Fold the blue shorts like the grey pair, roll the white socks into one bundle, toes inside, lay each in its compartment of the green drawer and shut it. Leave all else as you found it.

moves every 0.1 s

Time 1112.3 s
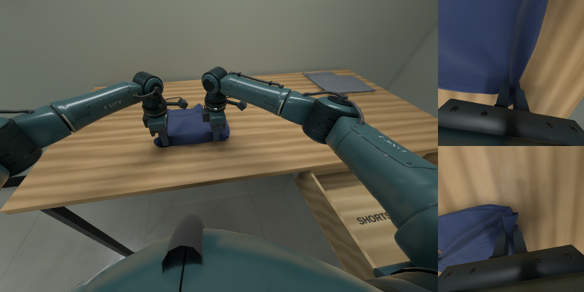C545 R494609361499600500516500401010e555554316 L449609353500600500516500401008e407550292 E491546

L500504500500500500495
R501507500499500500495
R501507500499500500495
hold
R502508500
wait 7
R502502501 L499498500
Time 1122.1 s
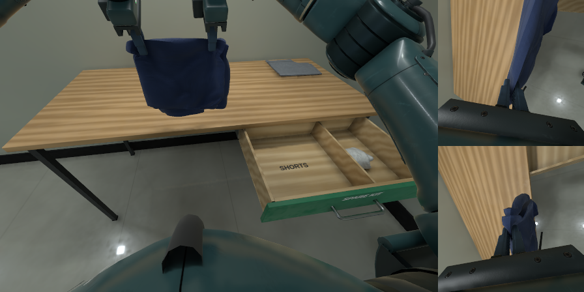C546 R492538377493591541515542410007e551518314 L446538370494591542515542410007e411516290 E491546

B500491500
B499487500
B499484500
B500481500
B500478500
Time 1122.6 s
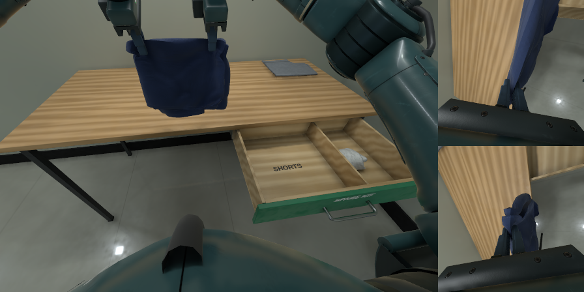C546 R492538377493591541515542410007e550518313 L446538370494591542514542410007e409516290 E491546

B500475500
B500473500
B500471501
B500468501
B500466500
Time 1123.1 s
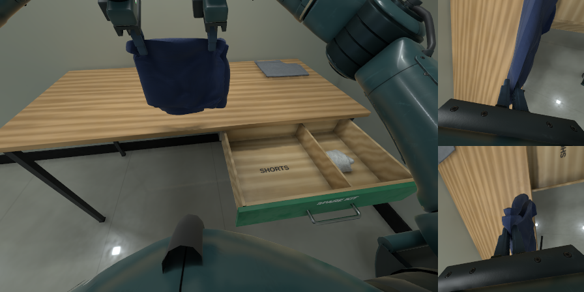C546 R492538377493591541515542410007e549518313 L446538370494591542514542410007e409516290 E491546

B500465500
L500499500 B500464500
B500462501
B500461501
B500461500
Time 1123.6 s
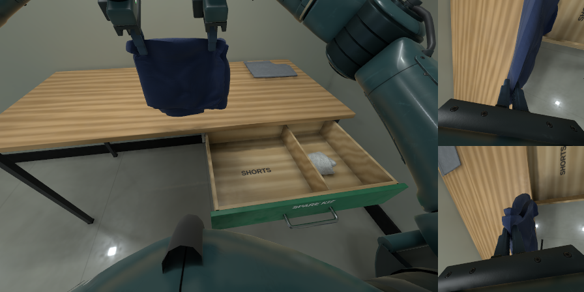C546 R492538377493591541515542410007e551518313 L446537370493591542514542410007e410516290 E491546

B500461500
B500460500
B500461501
B500462501
B500463500
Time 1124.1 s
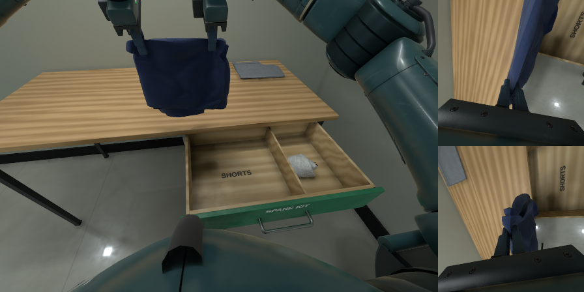C546 R492538377493591541515542410007e549518313 L446537370493591542514542410007e409516290 E491546

B500464500
B500465500
B500467501
B500470501
B500473500
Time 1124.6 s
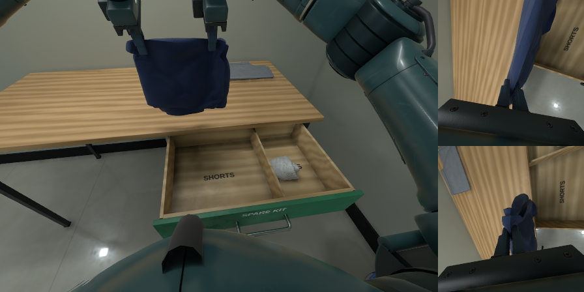C546 R492538377493591541515542410007e549518313 L446537370493591542514542410007e409516290 E491546

B500475500
B500477500
B500480500
B500483500
B500486500
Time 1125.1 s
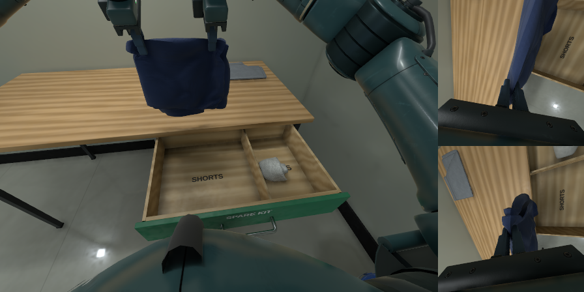C546 R492538377493591541515542410007e550518313 L446537370493591542514542410007e410516290 E491546

B500489500
B500493500
hold
hold
hold
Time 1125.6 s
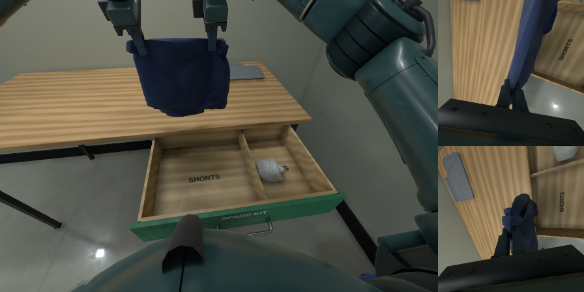C546 R492538377493591541515542410007e551518313 L446537370493591542514542410007e411516290 E491546

hold
hold
hold
hold
hold
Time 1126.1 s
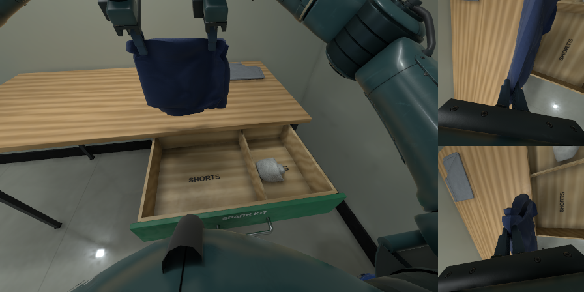C546 R492538377493591541515542410007e551518313 L446537370493591542514542410007e411516290 E491546

hold
hold
hold
hold
R502503498499500500500 L502502498499500500500
R504506495498500500500 L503506496498500500500
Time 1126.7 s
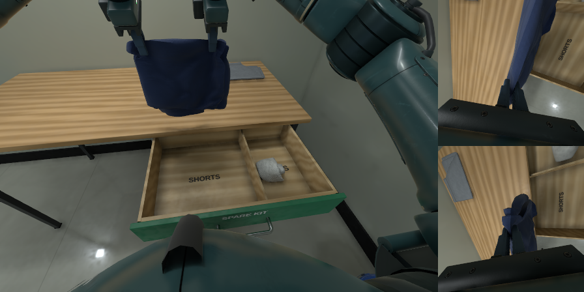C546 R492538377493591541515541410007e551518314 L446538369494591541514541410007e411516290 E491546

R505508493497500499500 L505509494497500500500
R506509492497501499500 L505509493497500499500
R507511492496501499500 L506510493496501499500
R507511491496500500500 L507512492496501499500
R507512491496500500500 L507513492496500500500
